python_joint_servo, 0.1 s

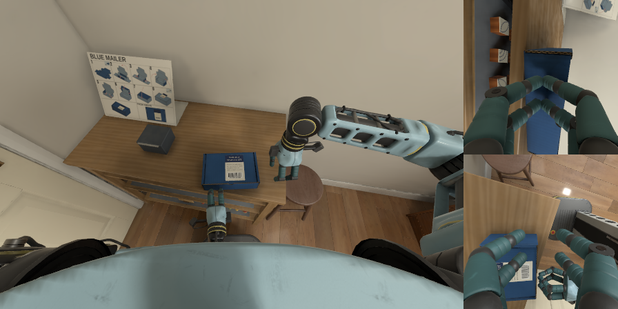R joints 76 54 -85 127 85 -92 -112, 348 -160 963, -9 -1 -100, -99 -9 9, 40, tips 19 -28 131, 19 28 131, -19 28 131, -19 -28 131. L joints 4 27 -87 109 -67 -90 -82, 316 60 835, 95 9 -31, 31 3 95, 0, tips 19 9 128, 19 -5 127, -19 -6 128, -19 7 128. Torso joints 740. Base. Head 0 58. Camera 121 -1 1426, 53 0 -85, 0 -100 0
right.servo_j([1.330, 0.938, -1.477, 2.220, 1.478, -1.608, -1.952])
right.gripper.move(0.040)
right.move_thumb(0.019, -0.028, 0.131)
right.move_index(0.019, 0.028, 0.131)
right.move_middle(-0.019, 0.028, 0.131)
right.move_ring(-0.019, -0.028, 0.131)
left.servo_j([0.065, 0.479, -1.524, 1.910, -1.166, -1.566, -1.427])
left.gripper.move(0.000)
left.move_thumb(0.019, 0.009, 0.128)
left.move_index(0.019, -0.005, 0.127)
left.move_middle(-0.019, -0.006, 0.128)
left.move_ring(-0.019, 0.007, 0.128)
torso.move(0.740)
base.move(0.000, 0.000, 0.000)
head.move(0.000, 1.012)

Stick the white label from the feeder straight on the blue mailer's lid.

right.servo_j([1.330, 0.938, -1.477, 2.222, 1.478, -1.609, -1.951])
right.move_thumb(0.019, -0.029, 0.131)
left.servo_j([0.035, 0.515, -1.548, 1.974, -1.203, -1.601, -1.442])
left.gripper.move(0.018)
left.move_thumb(0.019, 0.018, 0.131)
left.move_index(0.019, -0.018, 0.131)
left.move_middle(-0.019, -0.018, 0.131)
left.move_ring(-0.019, 0.018, 0.131)
